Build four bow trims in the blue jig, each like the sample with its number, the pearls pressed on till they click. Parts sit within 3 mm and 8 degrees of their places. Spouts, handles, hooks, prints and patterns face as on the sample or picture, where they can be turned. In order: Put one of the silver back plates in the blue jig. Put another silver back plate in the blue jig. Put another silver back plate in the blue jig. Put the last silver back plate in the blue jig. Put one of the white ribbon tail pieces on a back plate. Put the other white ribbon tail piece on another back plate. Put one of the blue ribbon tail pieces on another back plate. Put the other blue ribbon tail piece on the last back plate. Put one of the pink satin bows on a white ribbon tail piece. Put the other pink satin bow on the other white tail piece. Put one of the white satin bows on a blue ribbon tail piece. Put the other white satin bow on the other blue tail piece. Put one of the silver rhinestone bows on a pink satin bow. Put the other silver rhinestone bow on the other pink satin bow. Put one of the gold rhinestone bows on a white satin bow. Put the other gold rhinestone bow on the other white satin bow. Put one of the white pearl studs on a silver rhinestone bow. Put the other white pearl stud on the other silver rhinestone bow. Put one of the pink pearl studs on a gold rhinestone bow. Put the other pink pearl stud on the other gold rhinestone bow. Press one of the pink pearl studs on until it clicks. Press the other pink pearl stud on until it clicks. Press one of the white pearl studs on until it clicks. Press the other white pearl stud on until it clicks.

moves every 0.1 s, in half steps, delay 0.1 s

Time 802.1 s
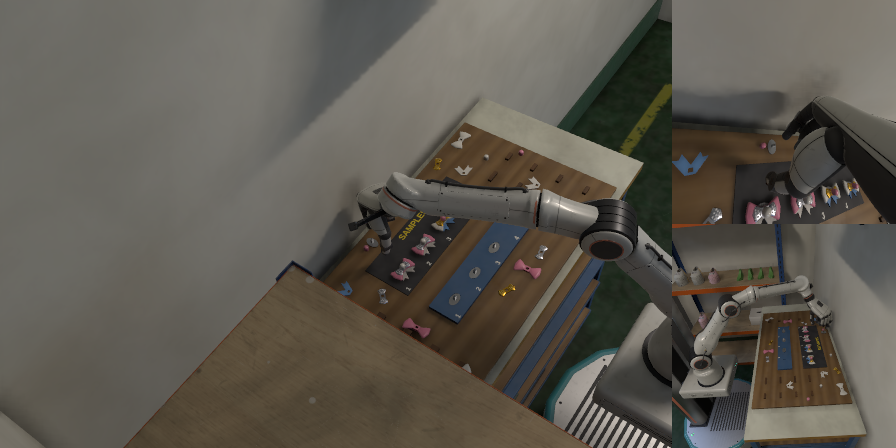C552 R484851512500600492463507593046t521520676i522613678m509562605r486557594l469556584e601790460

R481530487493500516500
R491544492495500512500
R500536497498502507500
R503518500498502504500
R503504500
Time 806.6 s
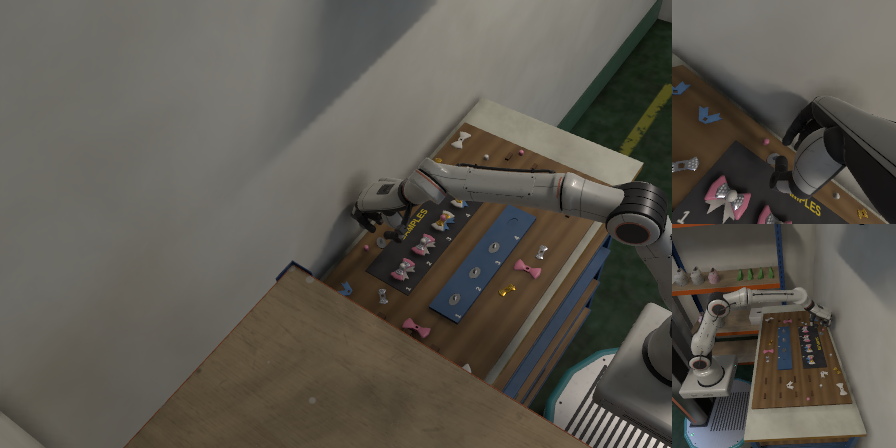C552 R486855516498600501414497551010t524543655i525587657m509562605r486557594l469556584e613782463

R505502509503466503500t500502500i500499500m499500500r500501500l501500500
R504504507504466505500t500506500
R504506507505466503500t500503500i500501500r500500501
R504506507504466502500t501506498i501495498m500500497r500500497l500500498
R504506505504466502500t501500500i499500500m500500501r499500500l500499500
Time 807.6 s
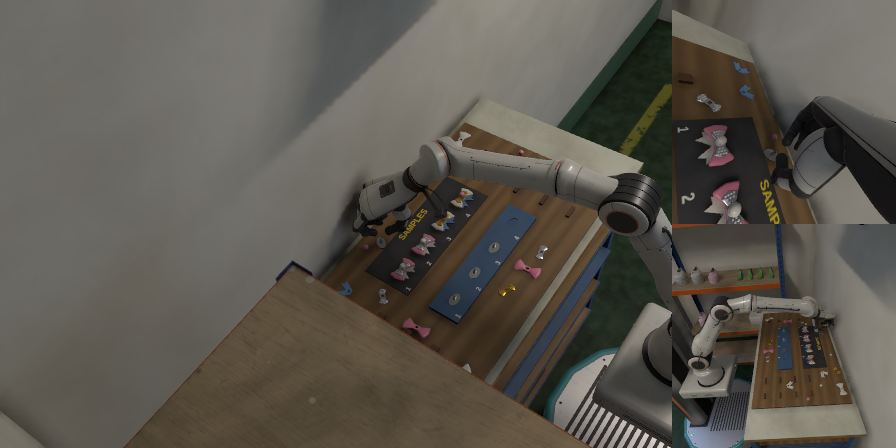C552 R486859519491599508401493487005t525547655i525586657m509562606r486557594l470555585e612785471

R503512500502484499500
hold
Ri501500500
hold
R503500500t500503500i501497500
R500502500498502501500t500503499i500498499m500500499r500500499l501500499
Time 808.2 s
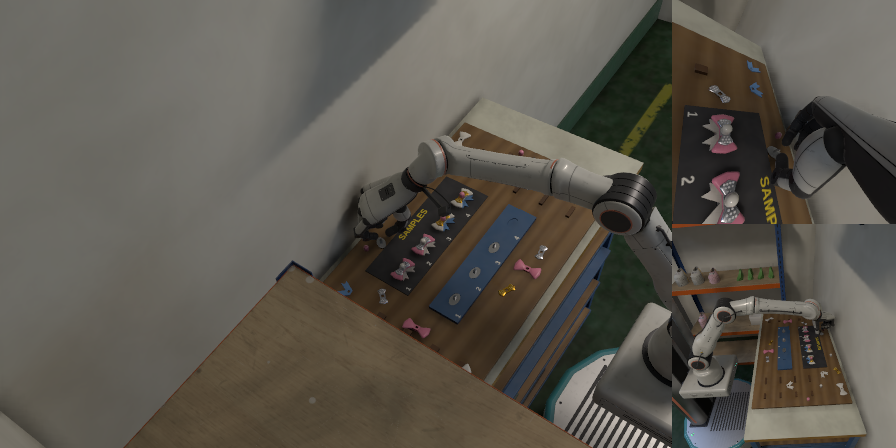C552 R486862519491599509403493478005t524547655i526586657m509562606r486557594l469555585e611787473

R497506497498504501500t500506497i500494497m500500496r500500497l501501497
R499512498t500500499i499499499m500500499r499500500l501500500
R502516499t500504498i500495498m500500498r500500498l500500499
R503516500t500499502i500501502m500500503r500500502l500500502
R502514499t500501500i500499500m500500501r500500501l500501500
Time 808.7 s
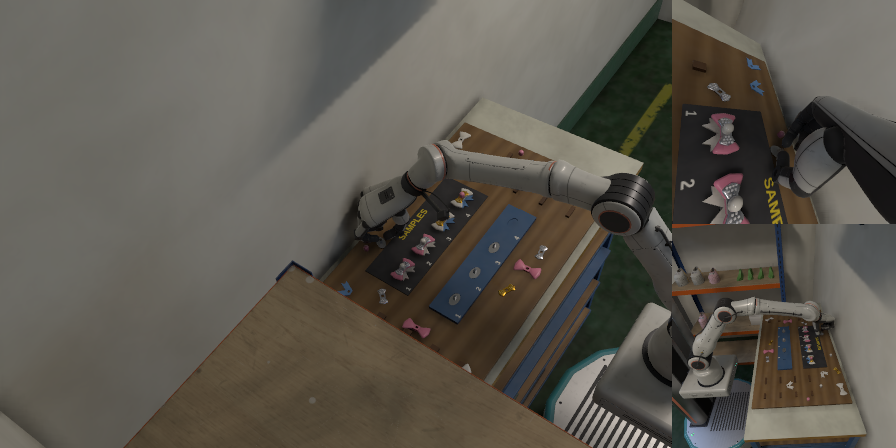C552 R485865519491599508402493479000t524552653i526581655m509561603r486557592l470555583e610787473

R502514499t500498502i500502502m500500502l500500501
R503510500
R503504500t500499501
hold
Ri499500500
hold
Rt500502500i500498500
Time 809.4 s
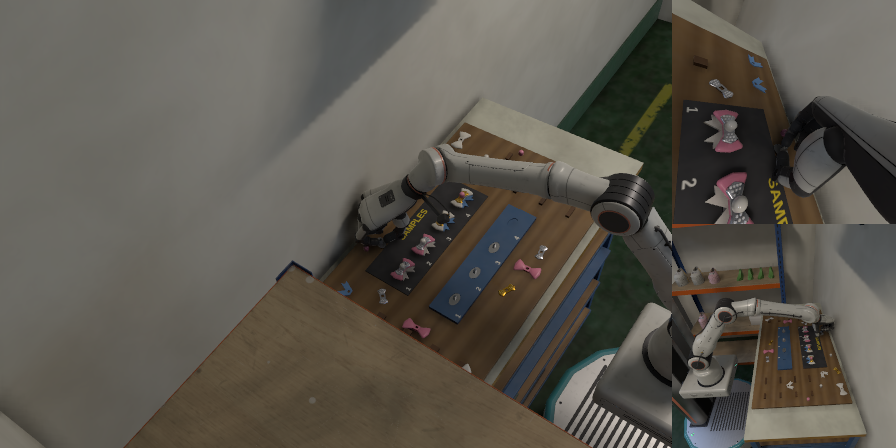C552 R485868519491599508402492479000t524551654i526582656m509561605r486557594l469555584e610788473

R503500500t500504500i500496500
hold
Rt500504500i500496500
Rt500499500i500501500
Rt501502498i501497498m500501499r500500499l501500499
R503500500t501507496i501493496m500500496r500500496l501501496
Rt501511495i502489495m500500495
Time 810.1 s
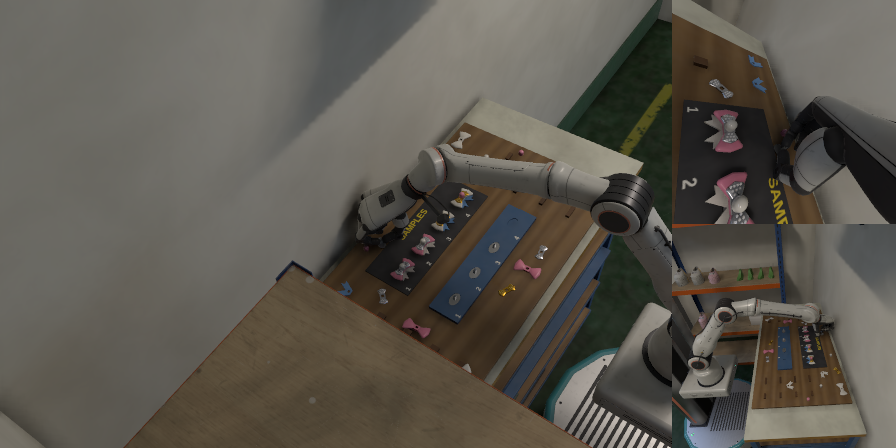C552 R485868519491599508402493479000t525555654i526580656m509561605r486557594l470555584e610788473

Rm500500495r500500496l501501496
Rm500500495r500500496l501501497
Rm500500496r500500496l501501497
R503496500m500500496r500501496l500501497
R503490500m500500496r500501496l500501497
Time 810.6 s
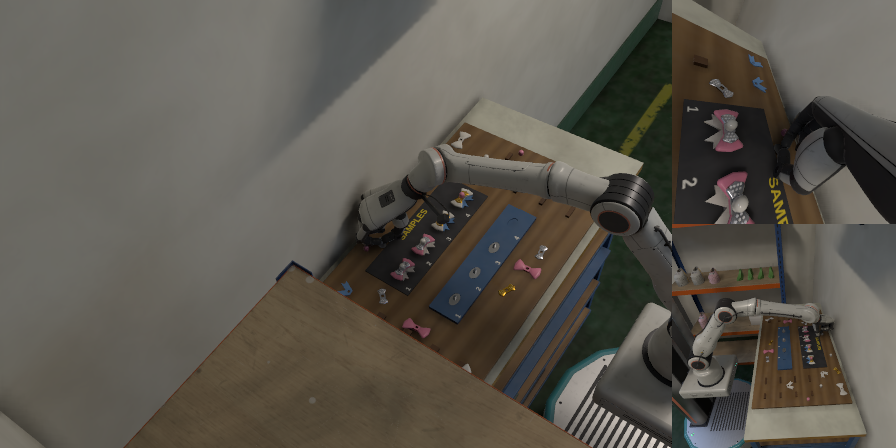C552 R485868519491599508402493479000t525556653i527578655m509562597r486557587l470557578e610788473

R503482500
R503476500m500500496r500501496l500501497
R503472500
R511464501500504500500m500501497r499501497l500501497
R523456502500510500500
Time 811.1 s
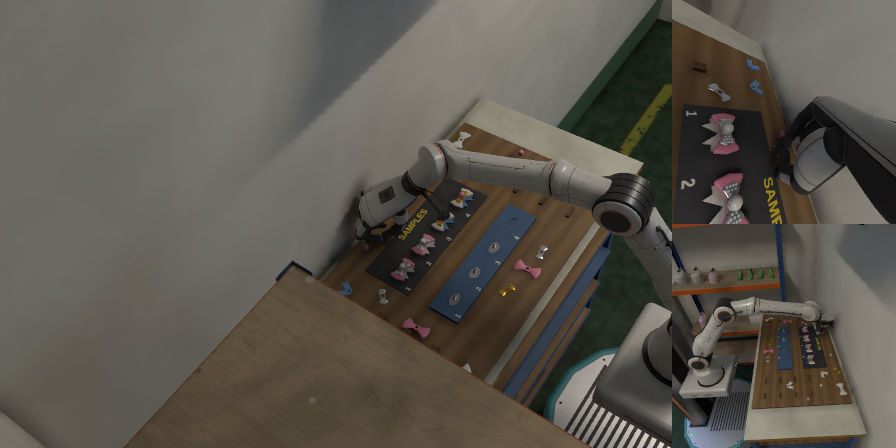C552 R486864519491599508402493479000t524556653i527578655m509562591r486558582l469559574e611787473

R547458503500518500500m500502498r499502499
R569468505500524500500
R588480506499528498500
R599490507499532498500r500502499
R603496509499532498500
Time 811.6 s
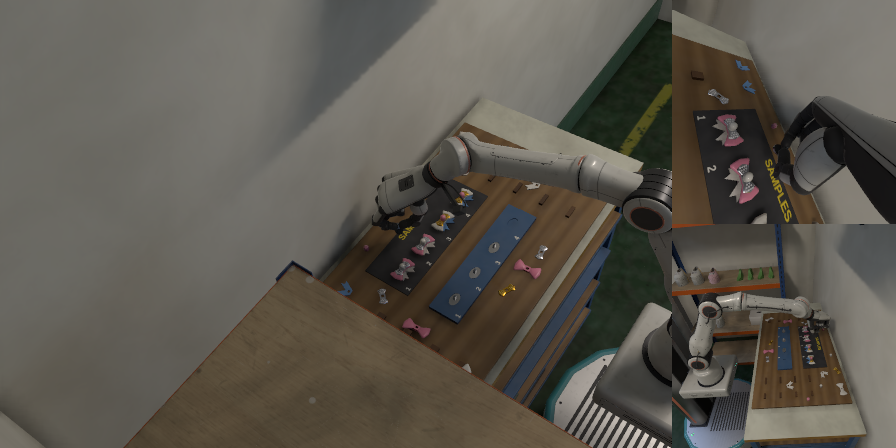C552 R500855520492599509400492498000t524556653i527578655m509564589r486560580l469559572e624777466

R604498507500532497500
R604498507500532497500
R604498507500532497500
R604498507500532497500
R603500506500534497500
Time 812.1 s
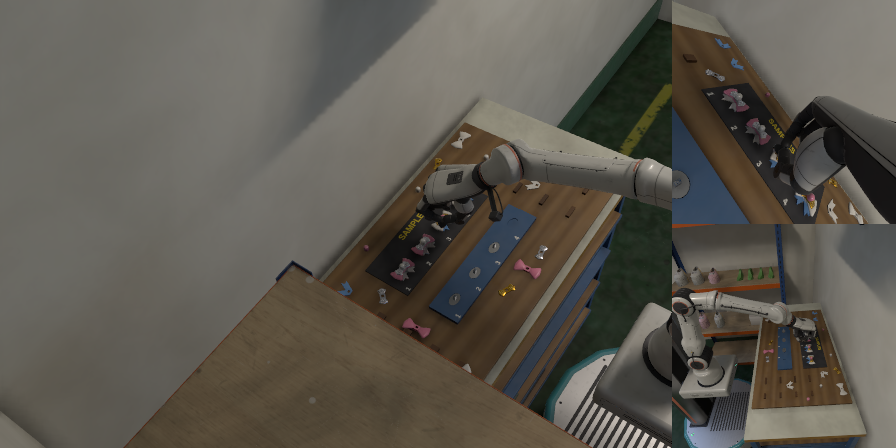C552 R528855522494599510405492528000t524556653i527578655m509564589r486561579l469559572e646769453

R604500507502534496500
R603500509502532496500
R600500508500532497500
R594504508500530497500
R580514506502526496500
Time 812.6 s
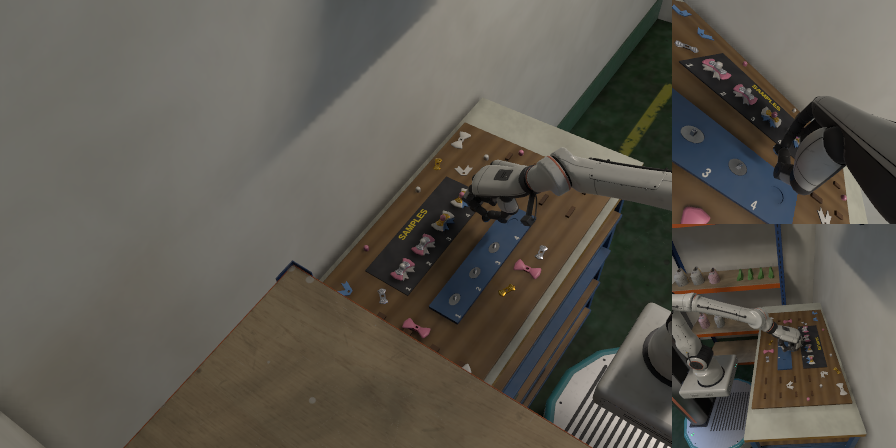C552 R556855525497599512418491557000t524556653i527578655m509564589r486561579l469559572e664768439

R563524505502520496500
R538532505501512494500
R515532503
R504522502500502497500
hold
